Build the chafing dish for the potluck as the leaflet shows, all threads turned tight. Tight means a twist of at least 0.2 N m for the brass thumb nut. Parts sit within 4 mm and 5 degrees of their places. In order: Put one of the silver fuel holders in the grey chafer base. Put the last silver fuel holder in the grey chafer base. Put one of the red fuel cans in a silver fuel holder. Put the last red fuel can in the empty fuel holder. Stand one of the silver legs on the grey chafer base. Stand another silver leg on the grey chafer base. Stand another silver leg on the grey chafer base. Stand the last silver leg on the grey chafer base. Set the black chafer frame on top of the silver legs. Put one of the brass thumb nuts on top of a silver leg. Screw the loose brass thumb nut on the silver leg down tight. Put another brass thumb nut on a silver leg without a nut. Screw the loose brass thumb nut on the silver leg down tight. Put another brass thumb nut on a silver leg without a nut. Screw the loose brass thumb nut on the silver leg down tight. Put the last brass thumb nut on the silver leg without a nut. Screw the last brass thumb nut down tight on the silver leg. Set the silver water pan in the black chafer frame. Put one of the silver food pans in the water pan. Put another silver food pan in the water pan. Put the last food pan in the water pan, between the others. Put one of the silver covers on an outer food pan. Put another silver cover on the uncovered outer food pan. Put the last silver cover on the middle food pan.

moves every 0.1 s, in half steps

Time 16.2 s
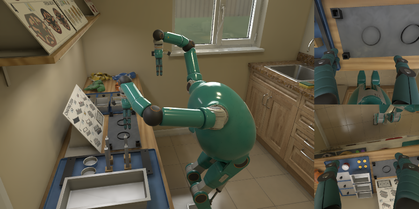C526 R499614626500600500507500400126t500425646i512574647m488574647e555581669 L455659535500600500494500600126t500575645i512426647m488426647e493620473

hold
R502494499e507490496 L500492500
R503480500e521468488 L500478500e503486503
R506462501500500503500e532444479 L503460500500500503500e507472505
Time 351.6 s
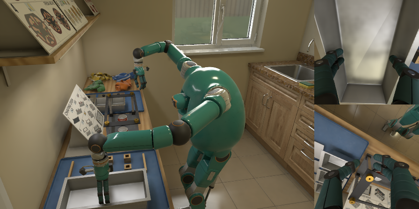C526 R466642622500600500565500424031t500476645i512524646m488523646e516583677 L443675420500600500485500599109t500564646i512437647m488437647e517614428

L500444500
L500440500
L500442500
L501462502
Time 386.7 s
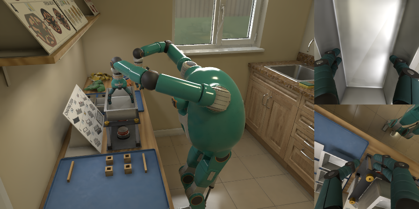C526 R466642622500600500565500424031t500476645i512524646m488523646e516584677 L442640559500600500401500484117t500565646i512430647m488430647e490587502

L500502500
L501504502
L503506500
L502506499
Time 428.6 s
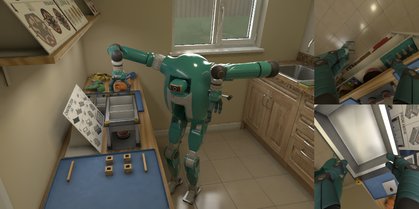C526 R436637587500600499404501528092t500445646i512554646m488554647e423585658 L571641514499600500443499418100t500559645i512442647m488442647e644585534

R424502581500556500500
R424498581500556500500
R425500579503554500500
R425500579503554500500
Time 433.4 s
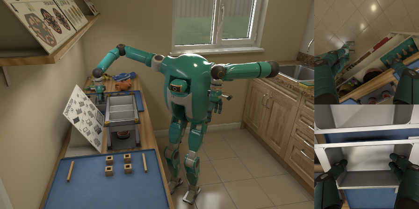C526 R391678635500600500485500599100t500444648i512561646m488562647e428592695 L571641514499600500443499418100t500559645i512442647m488442647e644585534

R500420500
R502404499
R502396499
R505392496502504499500
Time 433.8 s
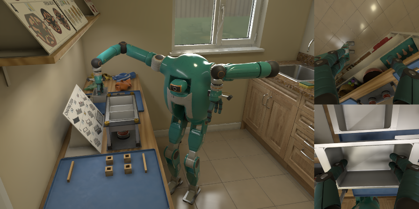C526 R391658635499600500485500599100t500444648i512561646m488562647e430588698 L571641514499600500443499418100t500559645i512442647m488442647e644585534

R510392490502510499500
R521398478500520500500
R532408463500530500500
R548430445502546499500
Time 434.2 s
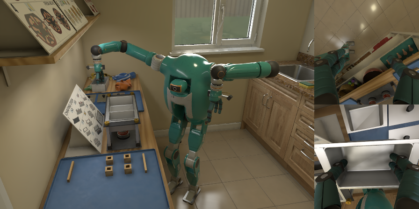C526 R395636630499600500500500600100t500444648i512561646m488562647e430586696 L571641514499600500443499418100t500559645i512442647m488442647e644585534

R562456431500560497500
R569480423500568497500e485492453
R572494420500572500500e485488447
R573498419500572500500
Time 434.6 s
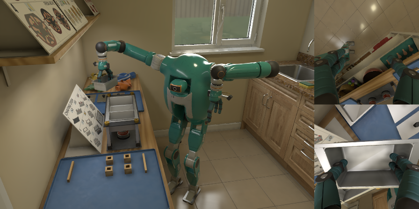C526 R409630614499600500547500588100t500444647i512561646m488562647e427584686 L571641514499600500443499418100t500559645i512442647m488442647e644585534

R573500419500572497500
R573500419500572497500
R570500422499570498500
R564500430499564498500
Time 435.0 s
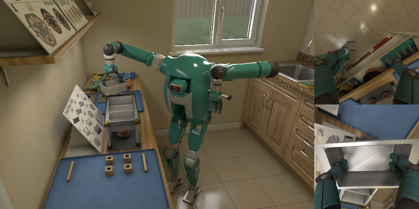C526 R425630597500600500585500552101t500444647i512561646m488562647e424583671 L571641514500600500443500418100t500559645i512442647m488442647e644585534

R557502437500556500500
R545514450500544500500e502490449
R531524465499532498500
R516530482499518498500
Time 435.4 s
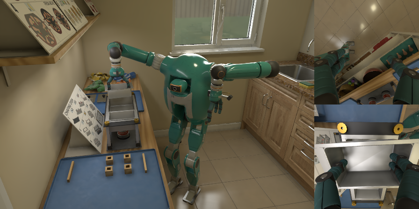C526 R435633586500600500598500520101t500444647i512561646m488562647e424581660 L571641514499600500443499418100t500559645i512442647m488442647e644585534

R506528492500508500500
R502516499
hold
hold
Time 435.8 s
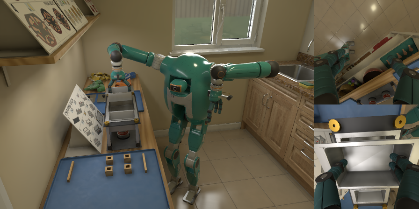C526 R436637585500600500599500517101t500444647i512561646m488562647e423583658 L571641514499600500443499418100t500559645i512442647m488442647e644585534

hold
R500500500
R501504502
R503506503
R501506504500500503500
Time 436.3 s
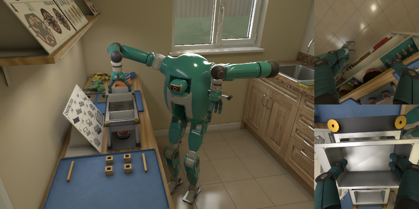C526 R436638585500600500599500517101t500444647i512561646m488562647e423583659 L571641514499600500443499418100t500559645i512442647m488442647e644585534

R500506503
R501508502
R500508500
R500506500
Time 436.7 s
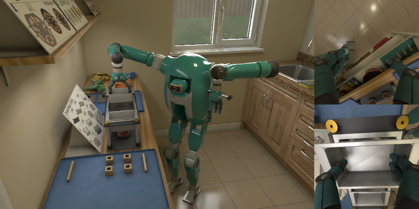C526 R436640586498600500599502517101t500444647i512561646m488562647e423583659 L571641514499600500443499418100t500559645i512442647m488442647e644585534

R500506500
R501508502
R501508502
R500508500
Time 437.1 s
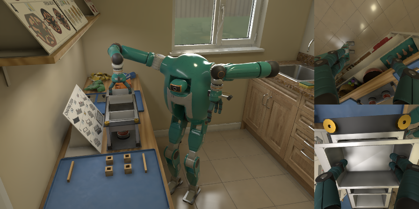C526 R437642586499600500599501517101t500444647i512561646m488562647e423584659 L571641514499600500443499418100t500559645i512442647m488442647e644585534

R499510498
R500510500
R500510500
R500510500
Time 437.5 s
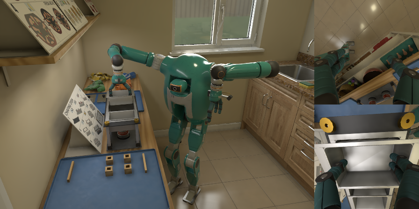C526 R436644586498600500599502517101t500444647i512561646m488562647e423585659 L571641514499600500443499418100t500559645i512442647m488442647e644585534

R500510500
R500510500
R500510500
R500510500
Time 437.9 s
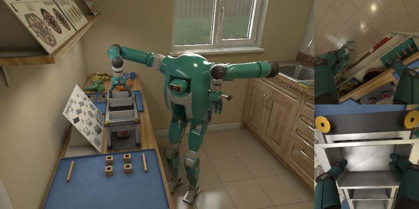C526 R436647586499600500599501517101t500444647i512561646m488562647e422586659 L571641514499600500443499418100t500559645i512442647m488442647e644585534

R502510499
R502510499
R500510500
R500510500
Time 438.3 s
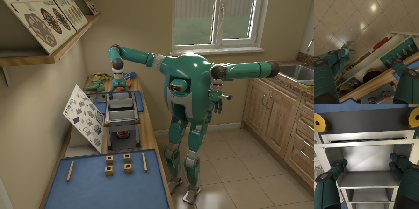C526 R436649586498600500599501517101t500444647i512561646m488562647e422587659 L571641514499600500443499418100t500559645i512442647m488442647e644585534

R501510502
R501510502
R500510500500502500500
R499510498
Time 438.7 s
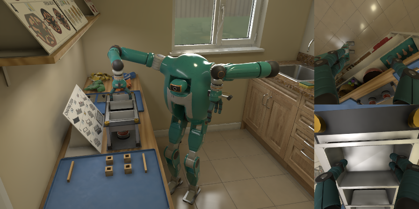C526 R437652586499600500599501517101t500444647i512561646m488562647e422588659 L571641514499600500443499418100t500559645i512442647m488442647e644585534

R500510500
R500510500
R500508500
R500506500
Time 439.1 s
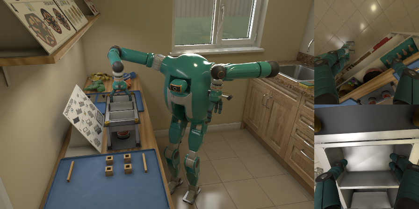C526 R436654586498600500599501516101t500444647i512561646m488562647e422589658 L571641514499600500443499418100t500559645i512442647m488442647e644585534

R500504500
R500504500
R500504500
hold
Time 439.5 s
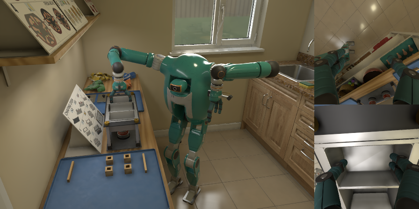C526 R436655586498600500599502516101t500444647i512561646m488562647e422589658 L571641514499600500443499418100t500559645i512442647m488442647e644585534

R500502500
hold
R500498500
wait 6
Rt500496498i500495501m500497500
Rt500500498i500493501m500495500
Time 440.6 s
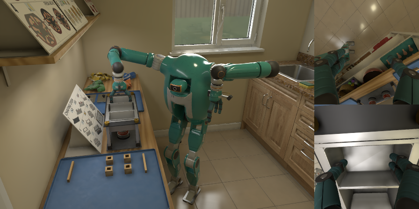C526 R436655586499600500599501516099t500444647i512560646m488560647e422589658 L571641514499600500443499418100t500559645i512442647m488442647e644585534

Rt500500498m500495500
R500496500t500501499i500496500m500495500
R500482500i500498500m500498500
R500466500t500507501i500493501m500493501
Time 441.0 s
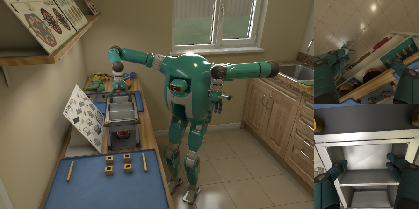C526 R436652586499600500599501516093t500445646i512554647m488556647e422588658 L571641514499600500443499418100t500559645i512442647m488442647e644585534

R501444502t500514501i500488501m500488501
R495428504500502500500t500499500i500501500m500499500
R471428518500518500500i500504499
R443438534500534500500
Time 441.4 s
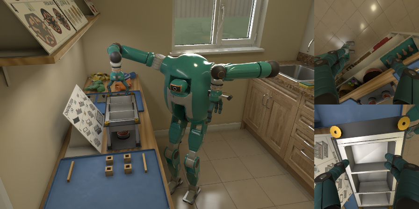C526 R432638588498600500600502507088t500447646i512552647m488552647e423584661 L571641514499600500443499418100t500559645i512442647m488442647e644585534

R422458546502546499500
R412478554502552499500
R406494556500556500500
R406502556500556500500
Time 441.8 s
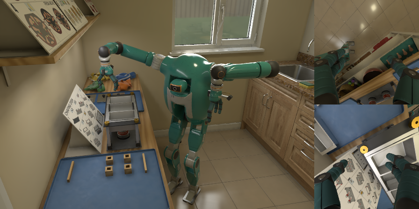C526 R413633600499600500595501468091t500445646i512554646m488554647e424584672 L571641514499600500443499418100t500559645i512442647m488442647e644585534

R408514555500556500500
R411528552500554500500e504504530
R414538550500552500500
R417544550500550500500
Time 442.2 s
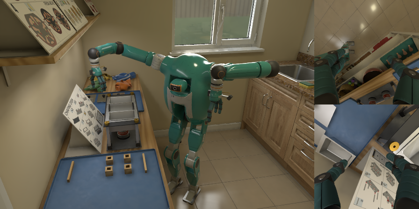C526 R394640611501600501574500433091t500445646i512554646m488554647e424585678 L571641514499600500443499418100t500559645i512442647m488442647e644585534

R418554549501548502500
R420558547500548503500
R425560544498546501500
R427560544500544500500
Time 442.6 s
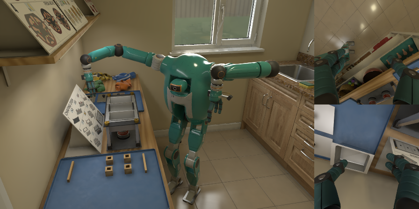C526 R377653621501600500546500411091t500445646i512554646m488554647e423590680 L571641514499600500443499418100t500559645i512442647m488442647e644585534

R435558538500538500500
R443554534498534501500
R453546528500528503500
R462538523501524502500
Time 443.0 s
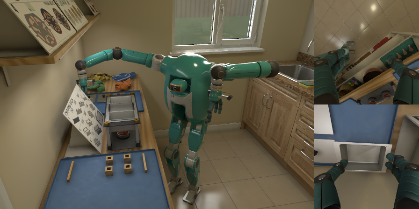C526 R365664628500600500523500403091t500445646i512554646m488554647e421595677 L571641514499600500443499418100t500559645i512442647m488442647e644585534

R470528517500518500500
R479520512498512501500
R489510506500506503500
hold
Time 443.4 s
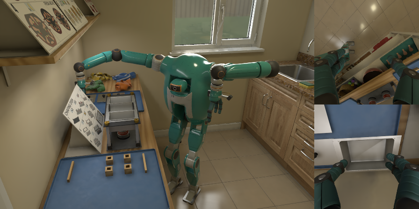C526 R361667631500600500515500401091t500445646i512554646m488554647e421597675 L571641514499600500443499418100t500559645i512442647m488442647e644585534

R500500500500500500500
hold
hold
R500514497
R502528496
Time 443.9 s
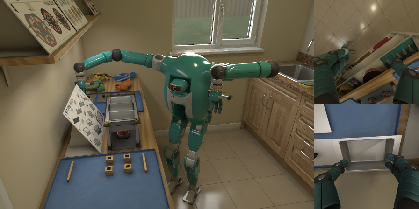C526 R361668630500600500515500401091t500445646i512554646m488554647e421598674 L571641514499600500443499418100t500559645i512442647m488442647e644585534

R502540499
R502544499
R500542500e498508491
R500536500e498506491
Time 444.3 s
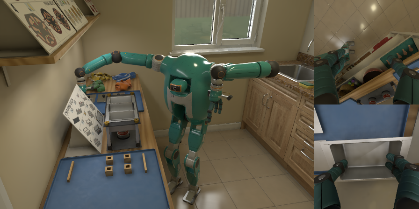C526 R361678630500600500515500401092t500445646i512554646m488554647e420601673 L571641514499600500443499418100t500559645i512442647m488442647e644585534

R500526500
R500520500
hold
hold
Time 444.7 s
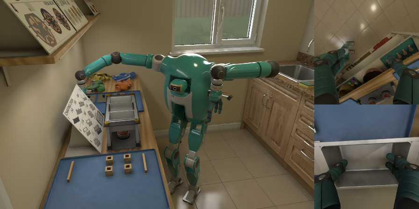C526 R361682630500600500515500401092t500445646i512554646m488554647e420602672 L571641514499600500443499418100t500559645i512442647m488442647e644585534

hold
Rt500502502i500500501m500501501
Rt500498501i500509499m500510499
Rt500496500m500510498
Rt500494499i500510498m500511498
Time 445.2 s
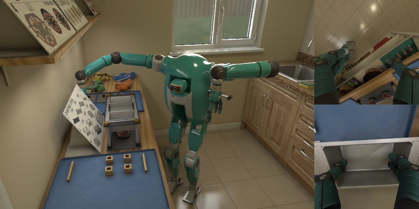C526 R361682630500600500515500401100t500444647i512561646m488562646e420602672 L571641514499600500443499418100t500559645i512442647m488442647e644585534

Rt500494500i500507499m500511497
Rt500493499i500509498m500511497
Rt500491499i500511497m500511497
Rt500487497i500511497m500511497
hold
Rt500486496m500511496
Ri500511496
hold
R500498500
R500484500
R500466500
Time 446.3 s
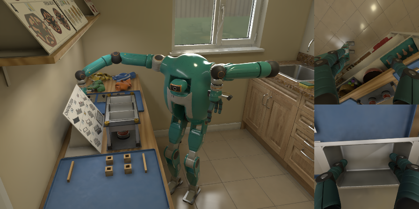C526 R361681630500600500516500401100t500444648i512561646m488561647e420602672 L571641514499600500443500418100t500559645i512442647m488442647e644585534

R501442502
R506424501500498500500
R523416499500492500500
R543414499500486500500
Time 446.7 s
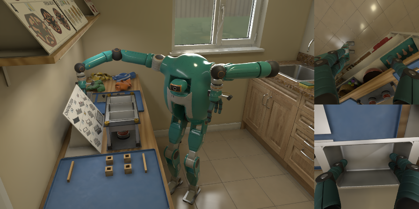C526 R363666630500600500518500402100t500444648i512561646m488561647e421595676 L571641514499600500443499418100t500559645i512442647m488442647e644585534

R564420499500480500500
R578430498500474500500
R584436498502472499500
R583436497500472497500
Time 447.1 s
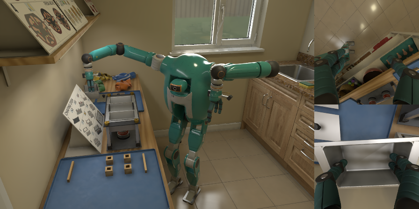C526 R379650630499600500535500406100t500444648i512561646m488561647e426588688 L571641514499600500443499418100t500559645i512442647m488442647e644585534

R583436497500472497500
R586436497502472499500
R586436494500472500500
R585438493499472498500
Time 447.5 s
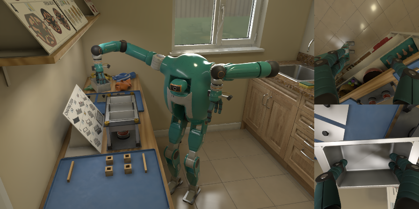C526 R397636629499600500554501416100t500444648i512561646m488561646e430585696 L571641514499600500443499418100t500559645i512442647m488442647e644585534

R585440487500470497500
R586442479500466497500
R586448466500464497500
R583454453502462499500
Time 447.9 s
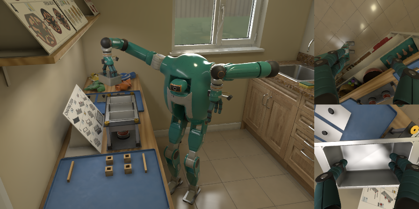C526 R416624625499600500573500432100t500444648i512561646m488562646e431583696 L571641514499600500443499418100t500559645i512442647m488442647e644585534

R577464439502460499500
R570474427500458497500e481482430
R558488416500458497500e481482420
R546500408500458500500e483484410
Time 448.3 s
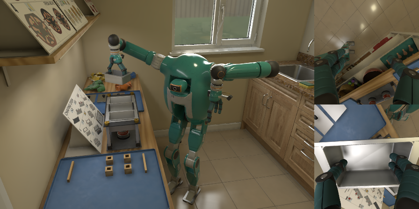C526 R431618610500600500590500457100t500444648i512561646m488562646e427579681 L571641514500600500443500418100t500559645i512442647m488442647e644585534

R534512402500462500500
R527518400499466498500
R520526401499468498500
R517526401498466501500
